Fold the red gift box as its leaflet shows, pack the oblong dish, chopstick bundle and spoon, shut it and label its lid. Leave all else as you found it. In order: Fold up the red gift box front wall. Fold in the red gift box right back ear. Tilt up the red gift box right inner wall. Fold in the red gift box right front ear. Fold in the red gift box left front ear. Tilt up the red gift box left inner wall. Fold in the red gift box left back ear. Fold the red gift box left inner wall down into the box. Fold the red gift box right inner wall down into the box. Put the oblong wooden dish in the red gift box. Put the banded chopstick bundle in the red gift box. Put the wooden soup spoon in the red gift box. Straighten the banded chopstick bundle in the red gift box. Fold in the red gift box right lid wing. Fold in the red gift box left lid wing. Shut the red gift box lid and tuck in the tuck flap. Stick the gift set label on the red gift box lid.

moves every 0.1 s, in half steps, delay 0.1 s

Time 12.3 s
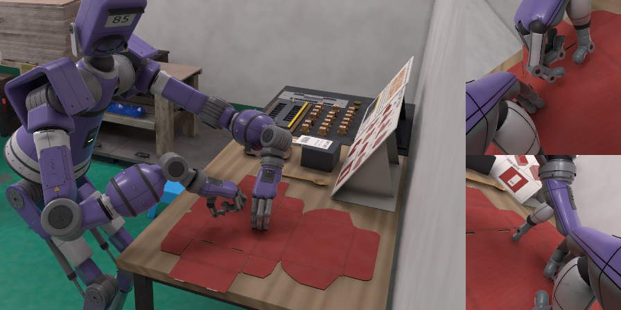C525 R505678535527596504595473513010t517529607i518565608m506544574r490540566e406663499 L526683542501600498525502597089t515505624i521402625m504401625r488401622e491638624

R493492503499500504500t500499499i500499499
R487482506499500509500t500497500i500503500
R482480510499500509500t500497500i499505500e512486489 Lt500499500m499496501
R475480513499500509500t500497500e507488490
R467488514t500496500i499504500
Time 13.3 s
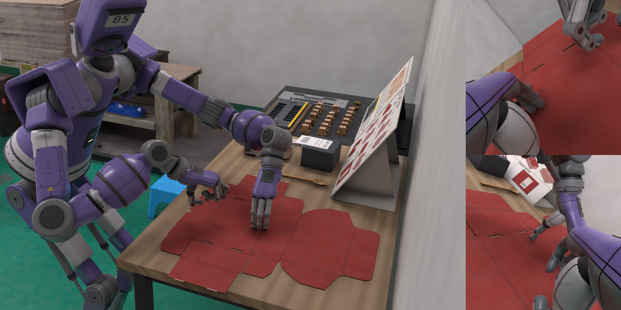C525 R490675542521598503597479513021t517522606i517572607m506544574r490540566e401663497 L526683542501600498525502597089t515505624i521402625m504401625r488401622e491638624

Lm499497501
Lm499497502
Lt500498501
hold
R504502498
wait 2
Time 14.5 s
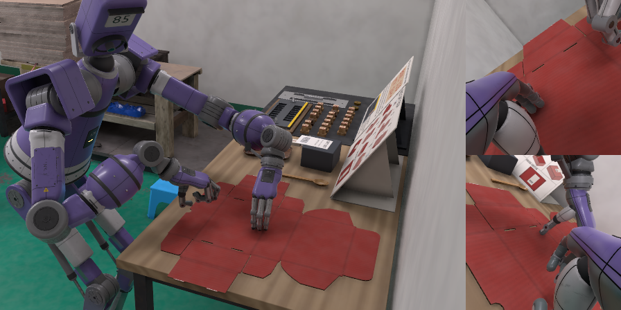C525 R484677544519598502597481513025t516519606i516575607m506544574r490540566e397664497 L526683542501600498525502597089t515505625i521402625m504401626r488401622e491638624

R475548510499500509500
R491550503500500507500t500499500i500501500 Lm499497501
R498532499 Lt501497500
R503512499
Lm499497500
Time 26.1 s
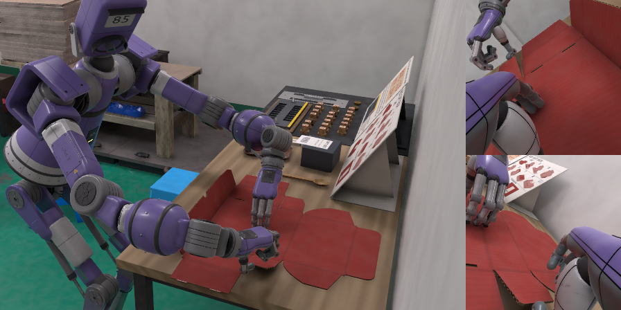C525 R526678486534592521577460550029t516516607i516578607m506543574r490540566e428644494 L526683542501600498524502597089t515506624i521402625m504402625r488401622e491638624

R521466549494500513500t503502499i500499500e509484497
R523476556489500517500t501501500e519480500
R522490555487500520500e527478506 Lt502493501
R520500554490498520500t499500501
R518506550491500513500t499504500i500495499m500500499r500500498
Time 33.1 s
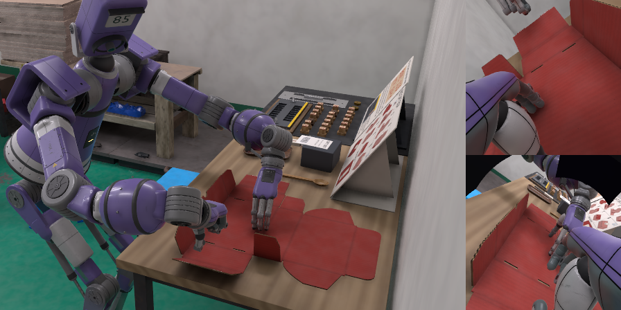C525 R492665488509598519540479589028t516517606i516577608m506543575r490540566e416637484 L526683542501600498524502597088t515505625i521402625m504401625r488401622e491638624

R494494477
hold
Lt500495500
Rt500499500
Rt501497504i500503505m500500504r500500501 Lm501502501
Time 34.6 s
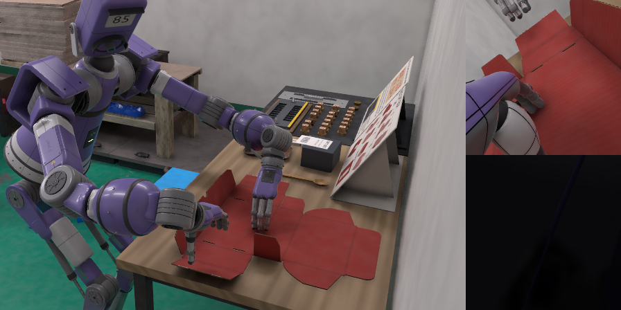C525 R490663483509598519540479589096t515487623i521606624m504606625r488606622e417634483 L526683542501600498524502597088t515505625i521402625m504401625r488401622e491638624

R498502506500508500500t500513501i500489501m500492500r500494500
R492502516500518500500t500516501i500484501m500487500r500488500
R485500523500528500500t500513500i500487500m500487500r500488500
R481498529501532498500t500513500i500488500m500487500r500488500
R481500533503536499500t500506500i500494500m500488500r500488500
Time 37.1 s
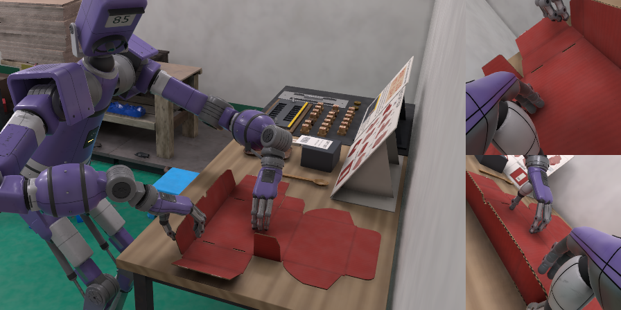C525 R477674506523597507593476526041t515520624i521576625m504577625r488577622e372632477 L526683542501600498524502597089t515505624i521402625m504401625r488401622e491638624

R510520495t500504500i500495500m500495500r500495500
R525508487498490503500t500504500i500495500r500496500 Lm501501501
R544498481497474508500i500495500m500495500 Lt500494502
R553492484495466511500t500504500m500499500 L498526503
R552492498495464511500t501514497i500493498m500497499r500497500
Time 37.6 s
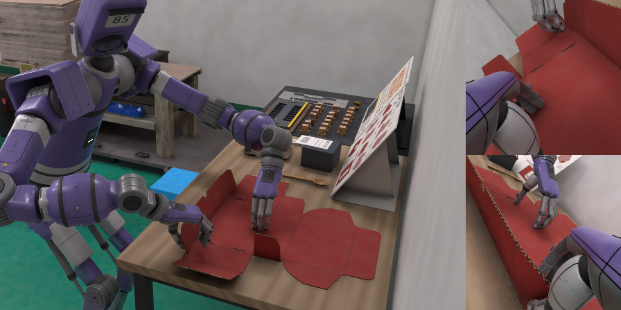C525 R483678503519598508590480538032t516523625i521569625m504571625r488570622e378638479 L526683542501600498524502597089t515505624i521402625m504402625r488401622e491638624

R544492509495464508500t501522493i500489497m500495498 Lt501494501m501501501
R541490517495464508500t499498500i500502500m500498500r500501500
R537490524495464508500t498489502i500506502
R534492529494464506500t498485504
R529494533495464504500t499492502
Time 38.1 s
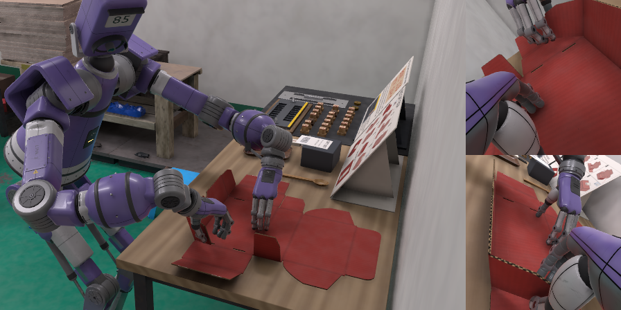C525 R493675507508599507574489566028t515525624i521568625m504568625r488569622e400643482 L526683542501600498524502597089t515505624i521402625m504401625r488401622e491638624

R524494540495462504500
R517496547495464504500
R509496551496466502500t501503499
R501500560498474503500t501504499 Lm501501502
R495506563499488502500t501505499
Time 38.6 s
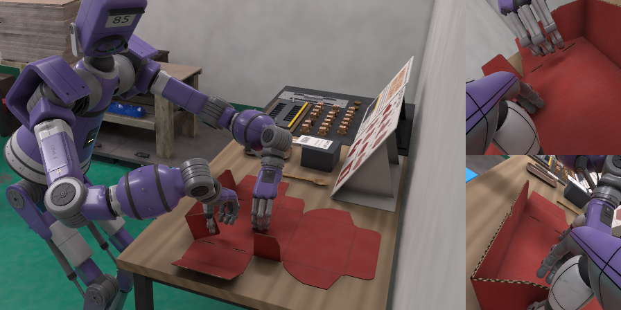C525 R497674519503600505548494587034t514519625i521569626m504568625r488570622e416644487 L526683542501600498524501597089t515505624i521402625m504401625r488401622e491638624

R484514561t501505499 Lt500495501
R473520556t501505499
R486510522
R515492477t501503500
R529484445
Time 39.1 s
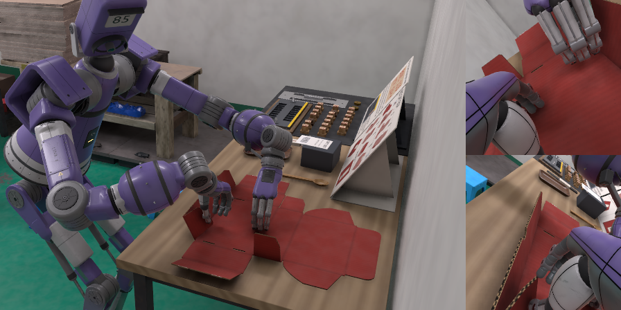C525 R494676530503600504546495589028t515525624i521569626m504569625r488570622e415647489 L526683542501600498524502597089t515505625i521402625m504401625r488401622e491638624

R523490431502504501500
R511498431503516499500
R501502436504528498500t500499500e464490479
R493506445504532498500
R490506460502528497500
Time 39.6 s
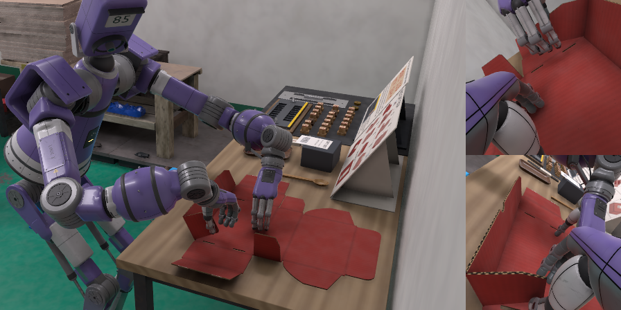C525 R497674514504600507558492581028t515526624i521569626m504568625r488570622e414644486 L526683542501600498524502597089t515505625i521402625m504401625r488401622e491638624

R492490476501520498500 Lt500496500
R495464485500512500500
R499440490500506500500 Lm500501501
R500426493
R498442496 Lt500495501
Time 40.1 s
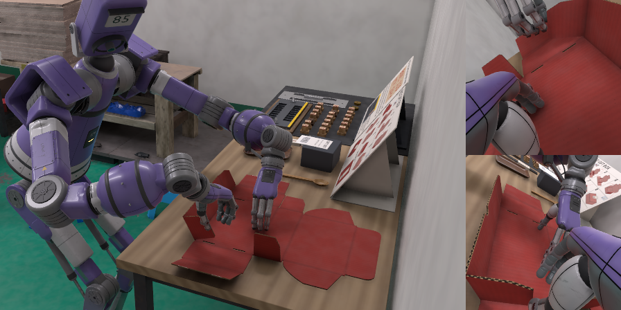C525 R495665509507600507569491572028t515525624i521569626m504568625r488570622e407641482 L526683542501600498524502597089t515506624i521402625m504401625r488401622e491638624

R499474497
hold
hold
R511504502500494500500t500498500i500501500m500502500r500501500 L500500507t500493501i500502500m501502501r500501500
R517504506499486502500t500493500i500507500m500507500r500506500 L498472513t500490501i500508501m500507501r500507500e512482515
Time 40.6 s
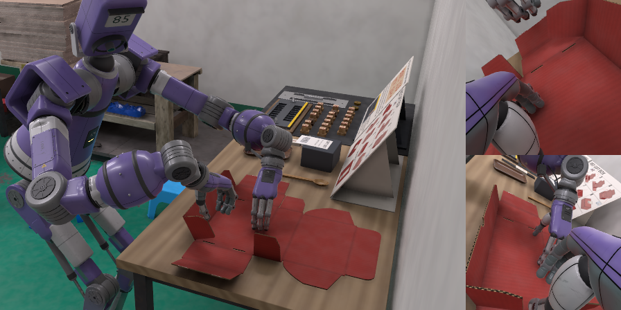C525 R495659508506600507568491573028t515525624i521569626m504569625r488570622e409638481 L526683542501600498524502597089t515505624i521402625m503401625r488401622e491638624

R521504511498480503500t500488500i500512500m500512500r500512500 L497436527499496502500t500488500i500513500m501512500r500512500
R520502513496480502500t500484500i500516500m500516500r500515500 L493414541494490501500t500490500i500512500m500511500r500512500
R522504517497478501500t500483500i500517500m500517500r500515500 L486416555492484502500t500491500i500510500m500511500r500511500
R526506522496476502500t500482500i500517500m500517500r500516500 L482432560491480503500t501490499i500505500m500504499r500506500
R538512544493474503500r500512500 L484454561491478503500t500501500i500501500m500502500r500501500
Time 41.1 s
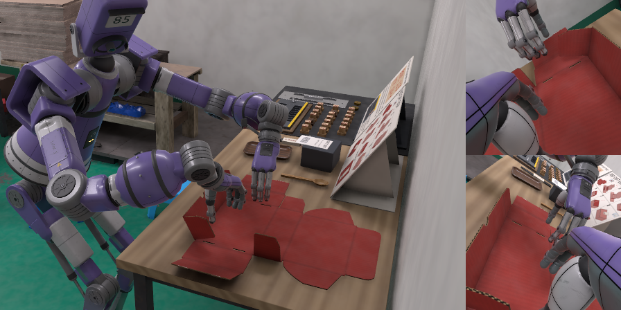C525 R500660512504600506554493584070t515505625i521590626m504590625r488589622e418637485 L524665552500600495516505599056t515488625i521418626m504417626r488417622e494635637

R547516564491472503500m500506500 L485468560491474503500t500501500i500502500m500502500r500501500
R542520563492478505500 L484480558492472502500t500501500i500501500
R533520548493486503500 L483484556492468502500t500499500
R522522529 L481488552492466502500r500501500
R514522516 L477492550493466500500
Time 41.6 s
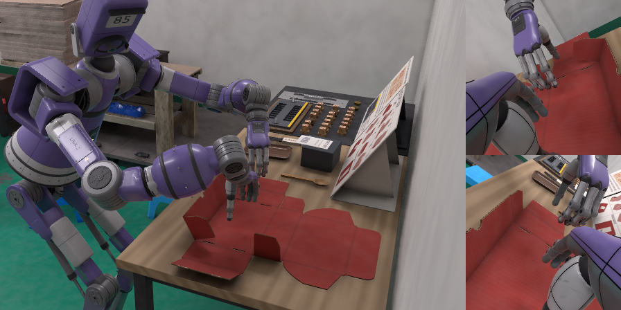C525 R510664524500600500537500593088t515495624i521598626m504598625r488598622e434636495 L520658566501599487493513599052t515487624i521420626m504419626r488418622e491637659

R507520507 L473498545494468498500e471498570
R508518505 L465502539494468498500
R507518504 L457506537494468498500
R507520504 L449510538494466498500
R505518503 L447512534494468498500
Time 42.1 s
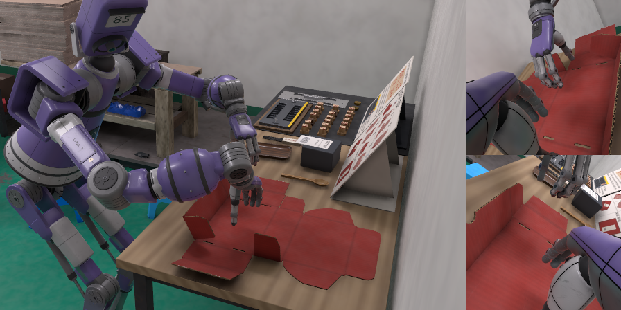C525 R513670527500600500537500593088t515495624i521598626m504598625r488598622e436638497 L511658578509598482460520590052t515487625i521420626m504419626r488419622e483638677

R505518503 L452518531494472498500t500498500i500502500m500503500r500503500
R503520502 L466522523497480498500t500495500i500503500m500502500
R503522502 L481530514498488499500t500498500i500502500m500502500r500502500
R502524501 L494554506500494500500t500494499i500504499m500502499
R502526501 L503576502t500498500i500502500m500503500r500503500
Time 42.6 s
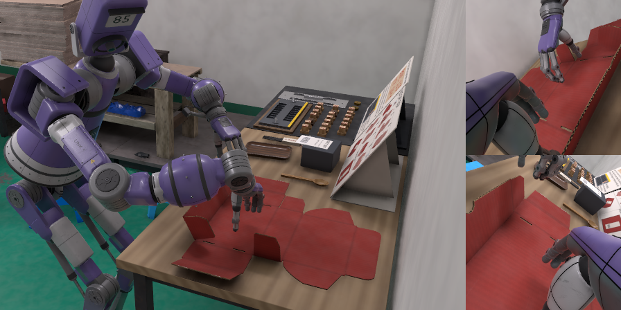C525 R514675528500600500537500593088t515495624i521598626m504598625r488598622e437640499 L502664585514597480444525579046t515483625i521423625m504422626r488422622e475641686

R501532498 L514576497t500497500i500502500m500501500
R500536500 L519562496t500493499i500504500m500503500
R500538500 L517536496t500501500i501500500m500501500
R500536500 L508512498500502500500t499500500i500502500m500503500r500503500
R498526499 L523498494503514502500t500498500i500504500m500505500r500505500
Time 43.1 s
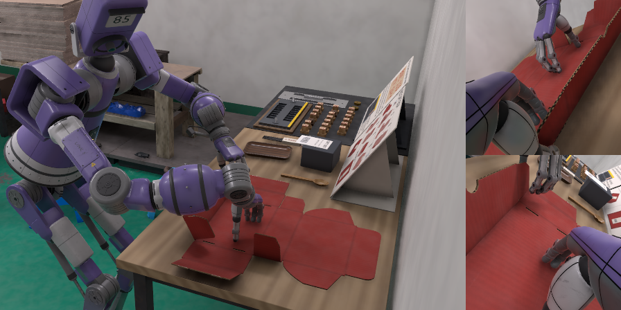C525 R514683528501600500537499593088t515495624i521598626m505598624r488598622e436643500 L505679584514597480444524579038t515479624i521426625m504425625r488425622e470647686

Rm499501501 L542492487508528505500t500496500r500505500
Ri500501499 L549486477510534507500t500498500i500501500m500501500
Rm499502502 L540484468510536507500t501490498i500504499m500501499r500504500
L528484464509536504500t501481495i500509497m500504498
L521486461511536502500t501480494i500510497
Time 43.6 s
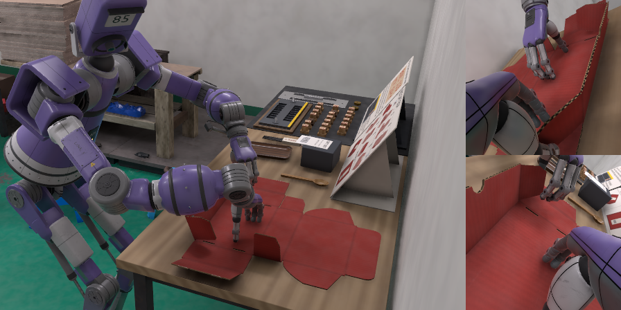C525 R514683528502600500537499593088t515494624i521598625m505597624r488598622e436643501 L514676579505599485466516593027t516473623i521432625m504430625r488432622e479642680

Rt501502501i500500501m498503502 L511486457509538501500t501486496i500507498m500505499r500502500
L505488456506536502500t498515504i500493503m500499502r500498500e534486444
Rm498504502 L498490456506536502500t498521506
R498526496498500503500 L493492452504538501500t498521504
Rt501502500 L484498451504538501500t500511501m500499500
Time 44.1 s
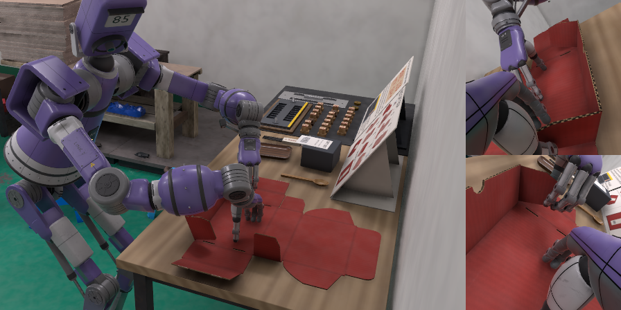C525 R514683528502600501537499593088t515495625i521599626m504597625r488598622e436643501 L515673569500600491495509599026t515474624i521433625m504432625r488431622e488639665

L475504450506534499500
Rm498505502 L465510451504522501500t501500500
Rm498505501 L458514454503508499500t501496500
L450522463t502494500
L453524477t502493500
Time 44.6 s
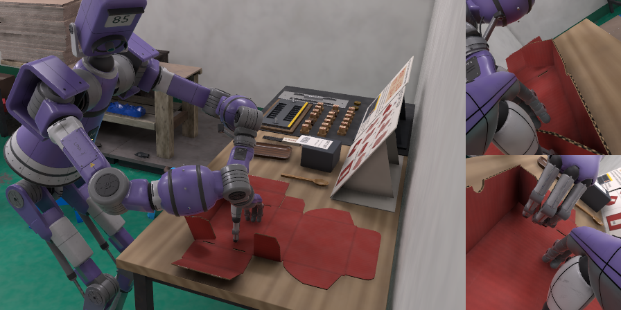C525 R514683528502600501536498593088t515495624i521599626m504598626r488598622e436643500 L505675556499600495520505598037t514484625i521432626m504431625r488431622e492640651

L492506495t502493499
L536486514t502494499
Rm497505501 L556480532499498502500t501495499
L555484543499492502500
L547492549497480501500t500499500e496488550
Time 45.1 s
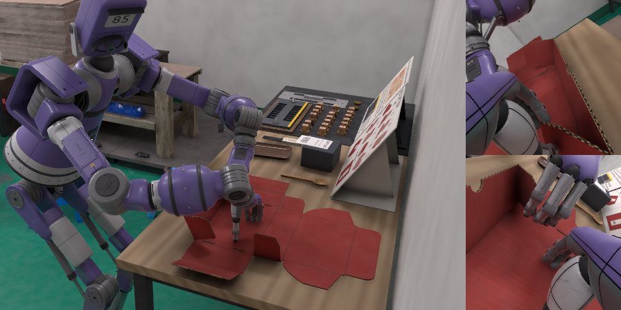C525 R514683528502600501536498593088t515495624i521599626m504598625r488598622e436643500 L507674557499600495520505598029t515475624i521432626m504431625r488431622e491640651

Rm497506501e500500500 L535498549494470501500t500501500
L525502542494470501500
L515502531497474501500t499501500
L509484523498482499500
L506456513498490499500
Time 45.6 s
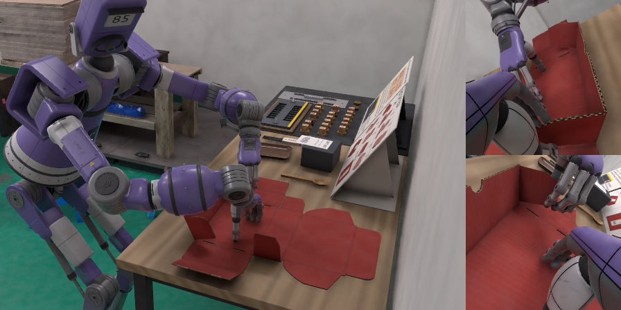C525 R514683528502600501536498593088t515495624i521599626m504598625r488598622e436643500 L515673570500600491495509599029t515475624i521432626m504431625r488431622e489639664

L505434508
Rm498507501 L502428504502498501500
L503450502
hold
L504502498
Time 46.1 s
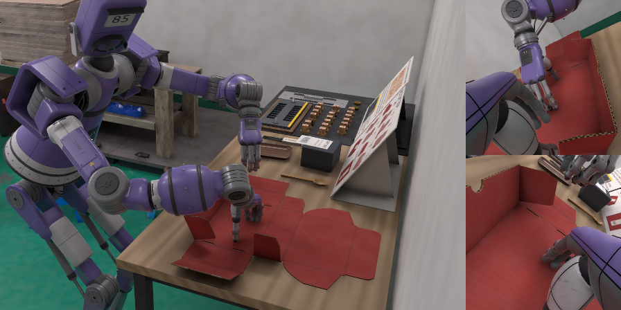C525 R514683528502600501536498593088t515495624i521599626m504598625r488598622e436643500 L515658572501600491492509599029t515475624i521432626m504431625r488431622e490633666

hold
Rm498507500
L503502499
hold
L506504499
Rm498508501
hold
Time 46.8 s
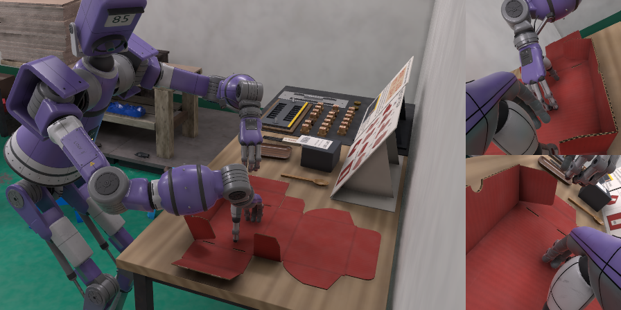C525 R514683528502600501536499593088t515495624i521599626m504598625r488598622e436643500 L515658571501600491492509599029t515475624i521432626m504431625r488431622e490633666

Rt502501501
hold
Rt502501500 Lt500501500i500498500
Lt500509502i499489502m500507496r500505498
Lt500522502i497477502m501522478r501521485
Lt500529499i495470498m501523462r502527467
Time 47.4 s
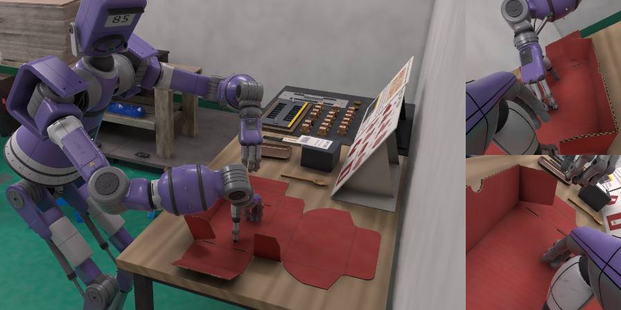C525 R514683528502600501536499593088t515496625i521599626m504598625r488598622e436643500 L515658571501600491492509599033t515478625i521427626m504433624r488432621e490633666

Rm497508500 Lt500527497i495476496m503513462r502521454
Rt502500500 Lm501503478r501507463
Lm500502491
Lm500501494
hold
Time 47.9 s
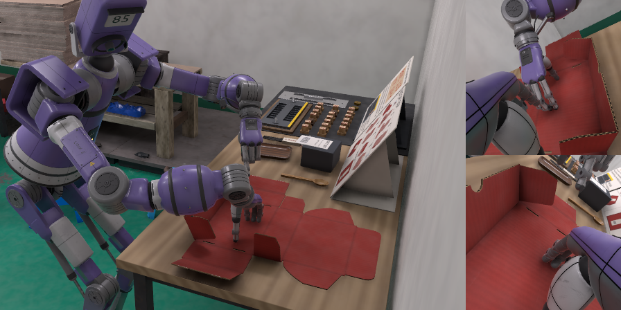C525 R514683528502600501536499593088t515495624i521599626m504599625r488598622e436643500 L515658571501600491492509599071t515512623i515395624m506457579r490460568e490633666

L515510514497506501500t500490501i500505501m500499497
L534526539492518502500t500484501i500510501
Rm499506501 L552540560489528502500t500486498i500513501
L557550573490532501500t500489492i500514493
L549552575493530500500t501488485i500513487
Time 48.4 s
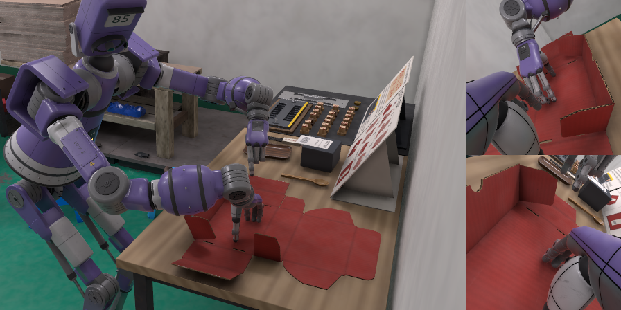C525 R514683528502600501536499593089t515495624i521599626m503600625r488598622e436643500 L520662577500599487501513599055t515499624i515403625m506456574r490460567e488635670

R498526499t501501501m499505501 L541556579496526499500t501490486i501511484
L532556571500520500500t500495500i500506498m500500499r500500499
L523546553500512500500t499499498i501502495m500500501
Rm499505501 L514534533503506499500t500499496m500500501
Rt500503500m500501500 L508522517t500500495i500500495
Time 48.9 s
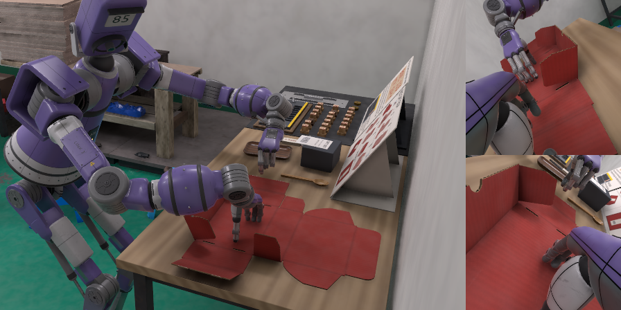C525 R514683528502600501537498593089t515495625i521599626m504599625r488598622e436643500 L531676597496598482524518595030t515485612i516422612m506456574r490460566e485638673

Rt500507501i500497500m500498500 L506514506
Rt500512502i500494501m500496500 L505510503
Rt500512502 L505508503503500499500t501500499
Rt500509501i500497500m500497501 L505508503
Rt500507501i500498500 L503506502503500499500
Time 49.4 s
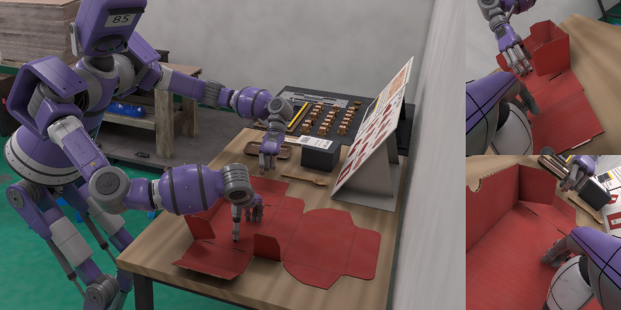C525 R514683528502600500537499593088t515495625i521597626m504599624r488598622e436643500 L532680600496599484525517595030t516484607i516422607m506456575r490460566e485639673

Ri500499500m500498501 L502506501503500499500
Rt500505501 L503506499503500499500
Rt500504501 L503506499503500499500
Rm500499501 L503508499503500499500
Rt500503500i500501500 L503508499503500499500e503494502
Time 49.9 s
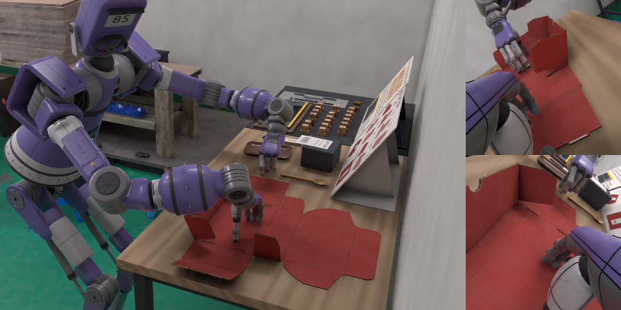C525 R514683528502600500537499593089t515494624i521597626m504599624r488598622e436643500 L532681601497599486525514596030t516484607i516422607m506456575r490460566e485639673

L503512499
L503512499
Rt500502501 L501522498502500501500
L501532496
L498532492
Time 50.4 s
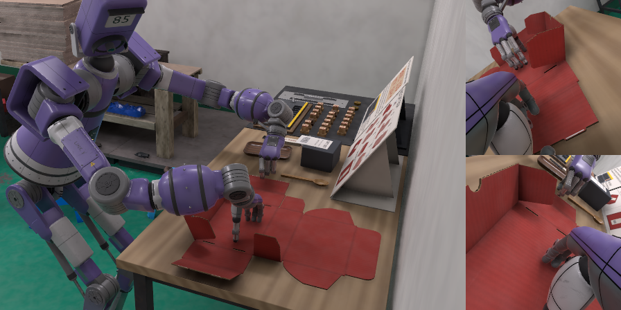C525 R514683528502600501537499593089t515494624i521597626m504599624r488598622e436643500 L532684601497599488525512596030t516484607i516422607m506456575r490460566e485639673

L499518487
L496512483t499500500
L495510482
L495510485
hold
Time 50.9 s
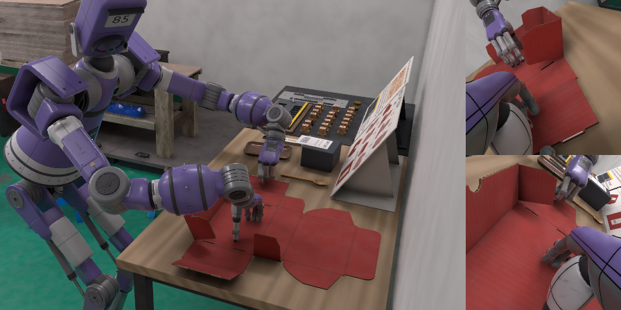C525 R514683528502600500537499593089t515494624i521597626m504599624r488598622e436643500 L531687599497599489525512596030t516484607i516422607m506456575r490460566e485641671

hold
hold
L499504494485500505500
L499498494470500509500
L499494497462500511500
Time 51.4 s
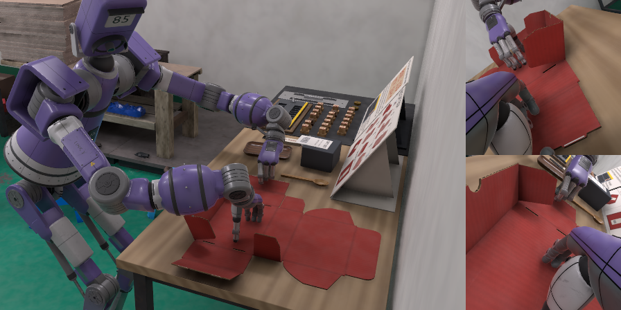C525 R514683528502600500537499593089t515494624i521597626m504599624r488598622e436643500 L531687598497599486525515596030t515485607i516422607m506456575r490460566e485641671

L501492498462502511500t501499500
L499490497473502509500
L499486494486500503500
L498480492494500501500t501498499
L497472486t501497499
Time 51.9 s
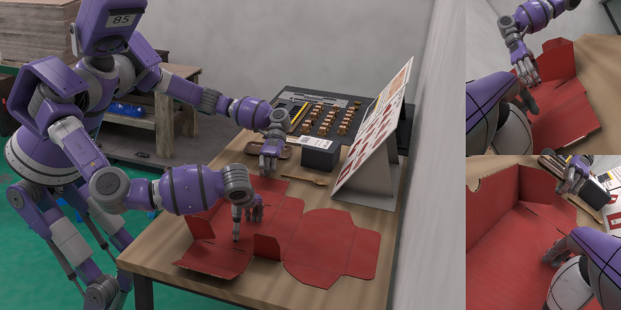C525 R514683528502600500537499593089t515494624i521597626m504599624r488598622e436643500 L531683598491592461523540589032t515486608i516422607m506456575r490460566e482645672

L494464480
L491460470502500501500t501496498e508484503
L487460461507500500500e513478499
L487464454514500497500t500498499
L486468448520500494500t499501500
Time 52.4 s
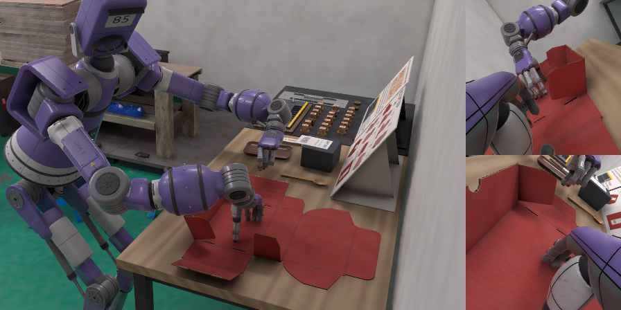C525 R514683528502600500537499593089t515494624i521598626m504599624r488598622e436643500 L529673592491593465523537590028t517482606i516422607m506456575r490460566e483642673

Rt500503500 L484478444523500494500t499502501
L489484462519500496500
L498484492514500497500
L514478538
L526470570
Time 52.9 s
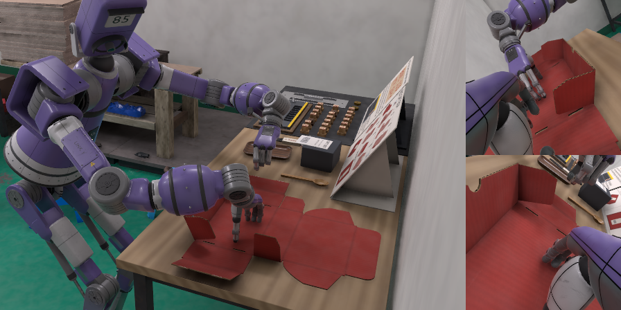C525 R514683528502600500537499593089t515494624i521598626m504599624r488598622e436643500 L526667585495598481524520595030t516484607i516422607m506456575r490460566e488637668

Rt500502501 L523480553
L510494518
L503502499
hold
L503508502
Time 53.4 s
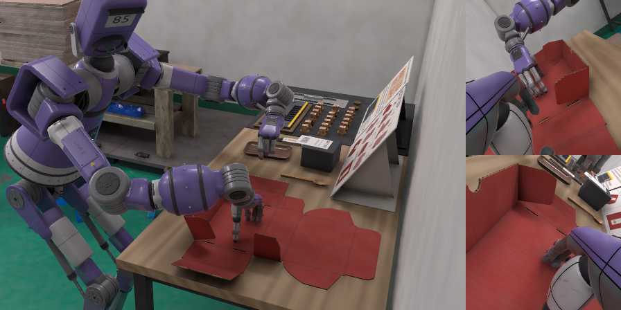C525 R514683528502600500537499593089t515494624i521598626m504599624r488598622e436643500 L529663594495598480524520595030t516484607i516422607m506456575r490460566e487634672

L510538518
L516572534
L513596535508500498500e488520507
L510596521517500496500
L505578508514500497500
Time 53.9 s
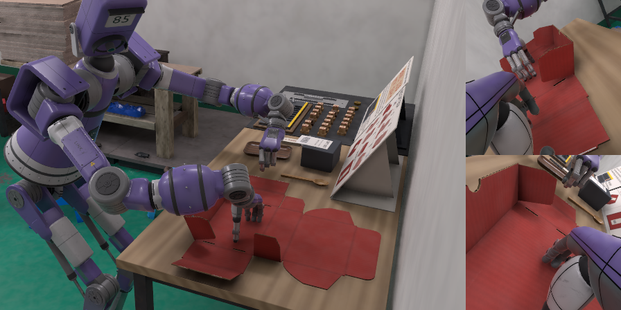C525 R514683528502600500537499593089t515494624i521597626m504598624r488598622e436643500 L532679600496599484524517596030t516484607i516422607m506456575r490460566e485637674

L501552496
L498526489501500498500
L496512483
L494512480
L494510480
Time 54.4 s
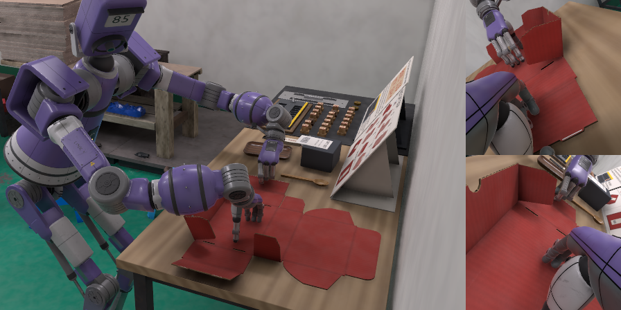C525 R514683528502600500537499593089t515494624i521598626m504598624r488598622e436643500 L531687599498599488525512596030t515484607i516422607m506456575r490460566e485640672

hold
L497510491
hold
Lt501499499
L498510492496500502500
L498506492485500505500
L497502493473500509500
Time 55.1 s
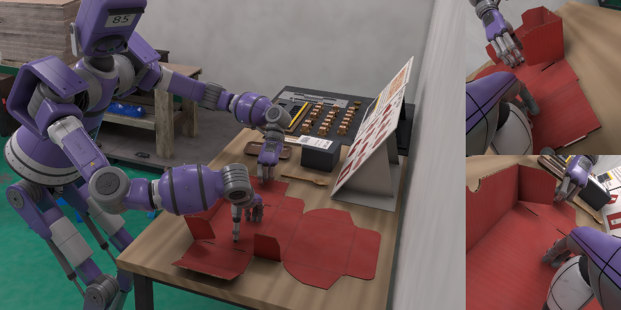C525 R514683528502600500537499593089t515493624i521597626m504598624r488598622e436643500 L531687598498599488524512596031t515485607i516422607m506456575r490460566e485641671

L497498493469502511500t501498499
L497498493467502510500
L499496494466500509500
L497494493466500509500t501497499
L497492493476500508500
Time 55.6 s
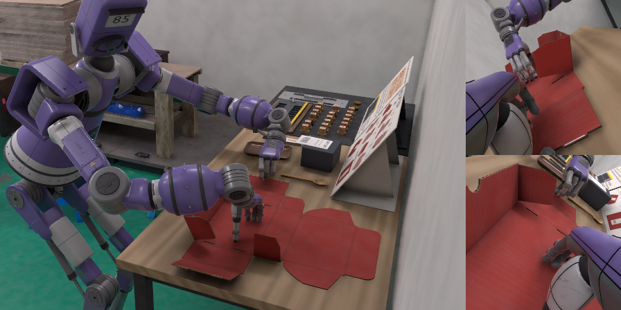C525 R514683528502600501537499593089t515493624i521597626m504598624r488598622e436643500 L531685598492594467523534591031t516485607i516422607m506456575r490460566e482645672

L497490491484502506500
L496484488
L495478485t501496498e502492504
L496484488
L498494489
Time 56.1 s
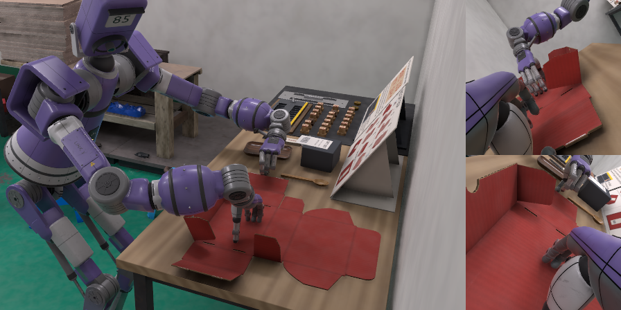C525 R514683528502600501537499593090t515492624i521598626m504597624r488599622e436643500 L531680597489588453522548585030t517485607i516422607m506456575r490460566e481646673

Lt500498499
hold
L496498488502500501500
L491484480510500499500
L489466469519500496500t500499499
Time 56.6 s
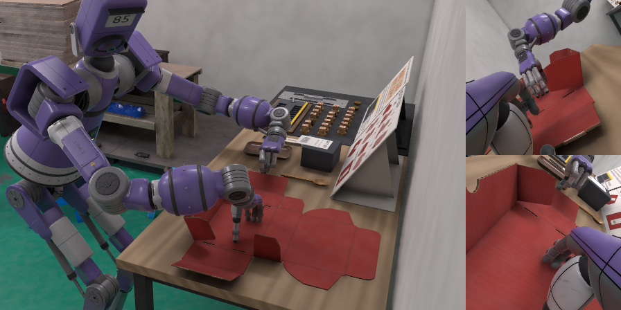C525 R514683528502600501537499593090t514492624i521598626m504597624r488599622e436643500 L531679597489588454522548585029t517483606i516422607m506456575r490460566e481645673

L485458457519500496500t500499500
L483462449517500496500
L480472439519500496500t501500500
L478482435522502495500t501500500
L484492451519502496500t500501500
